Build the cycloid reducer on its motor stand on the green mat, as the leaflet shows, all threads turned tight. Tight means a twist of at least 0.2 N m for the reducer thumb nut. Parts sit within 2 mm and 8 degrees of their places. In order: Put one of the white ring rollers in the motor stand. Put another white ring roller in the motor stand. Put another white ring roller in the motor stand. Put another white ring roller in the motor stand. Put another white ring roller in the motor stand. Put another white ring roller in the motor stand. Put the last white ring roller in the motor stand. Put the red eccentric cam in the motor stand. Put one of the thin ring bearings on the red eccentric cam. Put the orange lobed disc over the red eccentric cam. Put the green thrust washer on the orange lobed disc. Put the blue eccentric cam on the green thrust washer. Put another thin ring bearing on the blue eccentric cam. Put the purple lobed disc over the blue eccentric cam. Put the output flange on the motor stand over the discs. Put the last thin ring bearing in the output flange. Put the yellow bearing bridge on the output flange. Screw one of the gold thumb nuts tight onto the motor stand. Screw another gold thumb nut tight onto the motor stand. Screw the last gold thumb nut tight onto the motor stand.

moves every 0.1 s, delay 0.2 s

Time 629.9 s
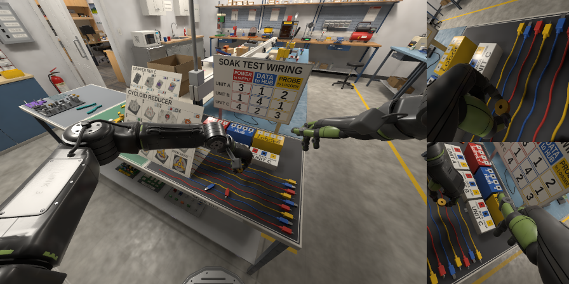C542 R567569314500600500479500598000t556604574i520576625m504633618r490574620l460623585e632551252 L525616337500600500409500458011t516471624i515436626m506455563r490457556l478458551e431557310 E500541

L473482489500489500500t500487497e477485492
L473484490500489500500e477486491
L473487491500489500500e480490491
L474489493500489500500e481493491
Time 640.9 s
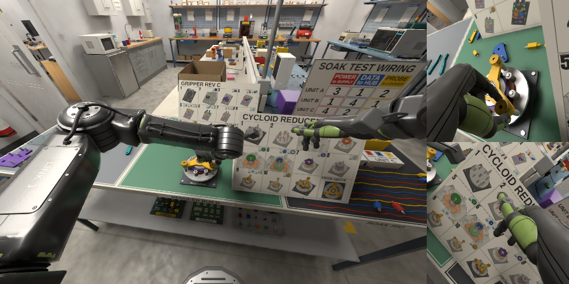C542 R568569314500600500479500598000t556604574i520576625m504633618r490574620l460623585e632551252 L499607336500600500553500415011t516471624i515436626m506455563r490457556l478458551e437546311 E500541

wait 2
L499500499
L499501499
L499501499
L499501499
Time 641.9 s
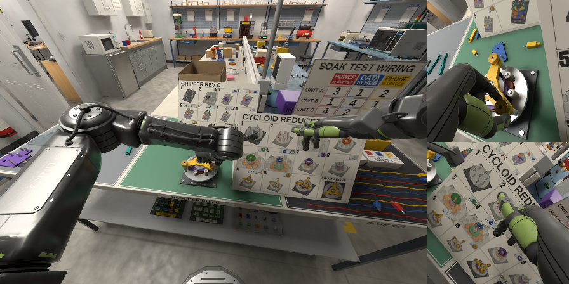C542 R568569314500600500479500598000t556604574i520576625m504633618r490574620l460623585e632551252 L499608336500600500553500415011t516471624i515436626m506455563r490457556l478458551e437546311 E500541

L499500500501528500500e477495495
L499500500501511500500
hold
hold
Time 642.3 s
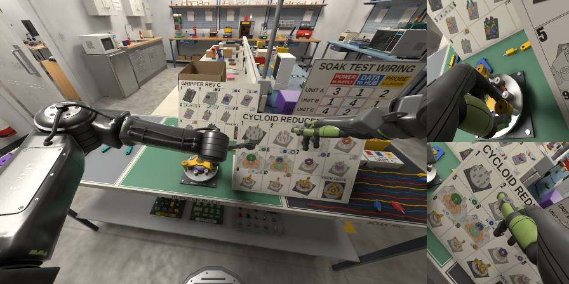C542 R568569314500600500479500598000t556604574i520576625m504633618r490574620l460623585e632550253 L499608336500600500518500402011t517472624i515437626m507455563r490457556l478458551e429545309 E500541

L513500501t499489497i501509498
L523500503t500496499i500503499
L510499509t503501500i500498500
L485498512t501511502i499488501m500500502r500501502l500501501
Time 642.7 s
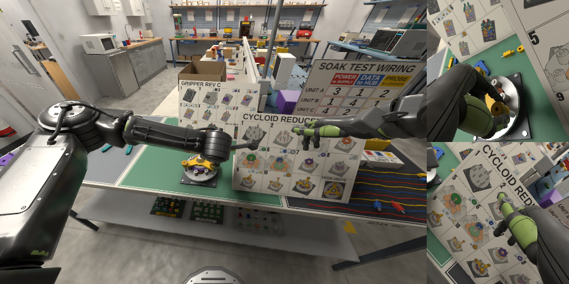C542 R568568314500600500479500598000t556604574i520576625m504633618r490574620l460623585e633551253 L503608337500600500517500402005t515467623i516441625m507455563r490457556l478458551e431545310 E500541

L469498503t499509501i499491501m500503504r500503503l500501503
L466499490m500501507r500502506l500501503
L475500480t491501500e482497495
L492500477500500500500t490493499m500499504l500500502e498496499
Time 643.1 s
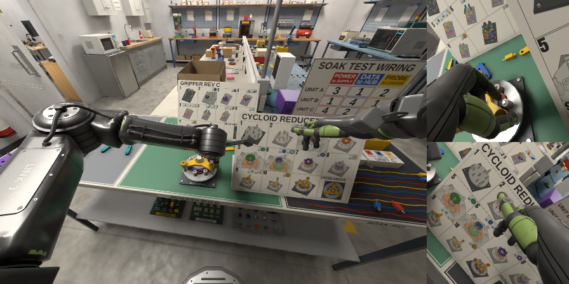C542 R567569314500600500479500598000t556604574i520576625m504633618r490574620l460623585e631550252 L498608338501600500517500401020t527479625i515432625m507457565r490459558l478459553e427545309 E500541

L517500482r500500502e521498505
L532500493t498499500m500500502r500500502l500500502
L531498508m500500502r500500502
L524499517i502510499m500500502r500500502l500500502
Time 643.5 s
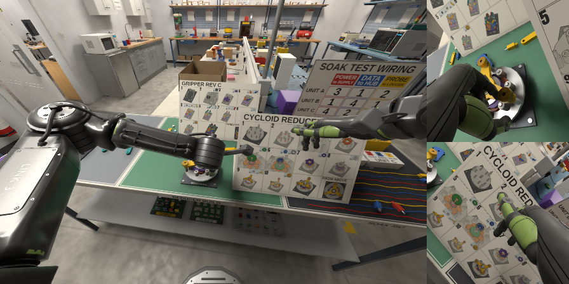C542 R568569314501600500479500598000t556604574i520576625m504633618r490574620l460623585e633550252 L498608332499600500518500402019t515475624i514427626m507456570r490459563l478459555e427545309 E500541

L501498520m500500502r500500502
L479497516i500502499m500500502
L466498505l501500501
L466499491t499499500i500499500e471495492
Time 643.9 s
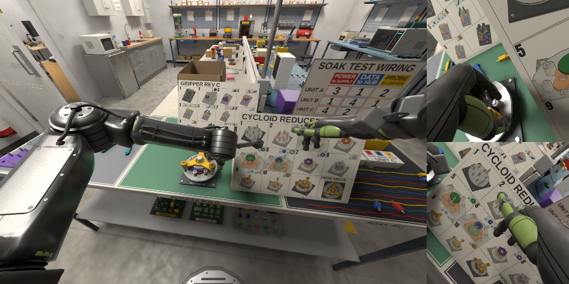C542 R567569314500600500479500598000t556604574i520576625m504633618r490574620l460623585e631551252 L503608339499600500517500402016t514475624i515432626m507457573r490459565l478459557e433546310 E500541

L477500481t491494499
L496500477t495493499l500501501
L518500483t499498500
L532500493t501500500
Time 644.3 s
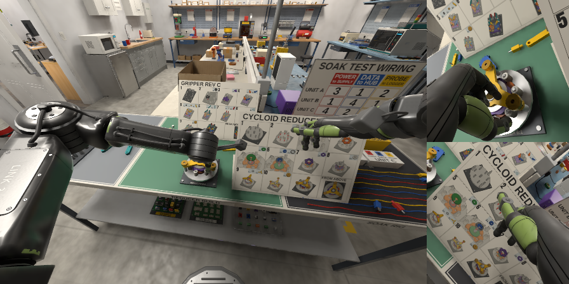C542 R568568314500600500479500598000t556604574i520576625m504633618r490574620l460623585e632550253 L494608334500600500518500402017t515476624i515431625m507457574r490459566l478459558e423544308 E500541

L531499507
L523499517i502510499l501500501
L500498521i501507499
L479498517i500502500m499500501e483498497
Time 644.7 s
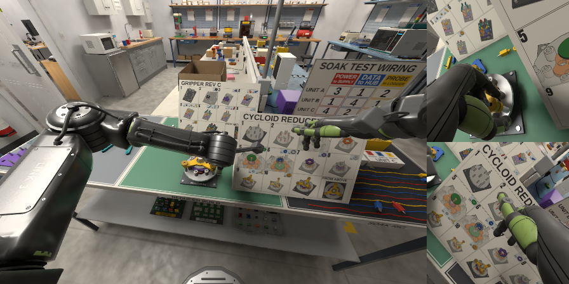C542 R568569314500600500479500598000t556604574i520576625m504633618r490574620l460623585e632551252 L505608334500600500517500402018t515475624i515429626m507457574r490459566l478460559e433545310 E500541

L467498504e472497494
L466499490i500499500e469496492
L476500481t492494499
L496499477t494493499
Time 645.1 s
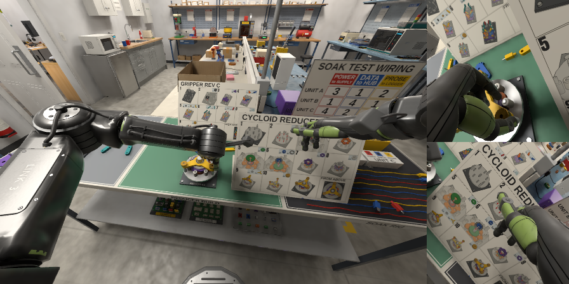C542 R567569314500600500479500598000t556604574i520576625m504633618r490574620l460623585e632550252 L497608338501600500517500401023t523482625i515432625m506457574r490459566l479460560e427546309 E500541

L518500483t498498500
L531500493t499500500
L531499507t501501500i500501500
L523499517i502510499
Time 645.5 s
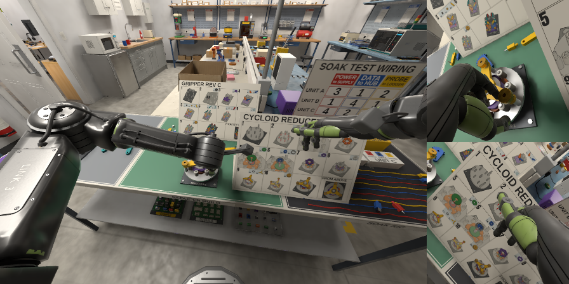C542 R568569314500600500479500598000t556604574i520576625m504633618r490574620l460623585e633551252 L499608332500600500518500402019t514475624i514426626m506457574r490459566l479460560e427545309 E500541

L500498520
L479498517i500502500e482496496
L467499504
L466499491t499499500
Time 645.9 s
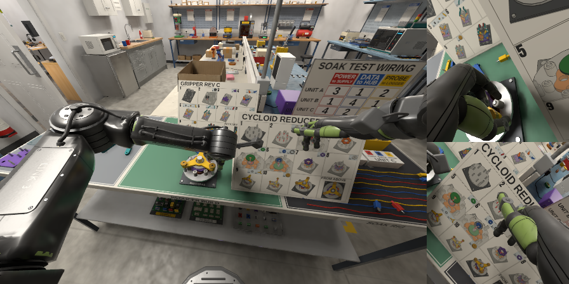C542 R568569314500600500479500598000t556604574i520576625m504633618r490574620l460623585e631551252 L503608339500600500517500402016t515475624i515431625m506457574r490459566l479460560e433546310 E500541

L477500481
L496500477t494492499
L518500482t499498500
L531500493
